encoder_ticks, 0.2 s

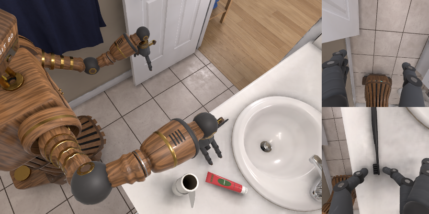R joints -11 129 86 -50 72 -94, 524 -557 874, 17 0 -98, 0 -100 0, 34, tips 0 -27 145, 23 102 130, 0 25 147, -23 100 131. L joints 52 -16 62 -11 -114 99, 679 81 608, 0 0 -100, 0 -100 0, 126, tips 0 76 145, 23 -74 147, 0 -74 147, -23 -74 147. Torso joints 405. Camera 231 -632 1654, 29 32 -90, 81 -59 5
1923,3518,3025,1484,2863,983,34,0,-27,145,23,102,130,0,25,147,-23,100,131,2637,1860,2749,1922,748,3169,126,0,76,145,23,-74,147,0,-74,147,-23,-74,147,405

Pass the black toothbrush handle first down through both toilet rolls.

1923,3514,3027,1480,2862,984,34,0,-26,145,23,103,129,0,25,147,-23,103,129,2637,1860,2749,1921,748,3169,126,0,76,145,23,-74,147,0,-74,147,-23,-74,147,405
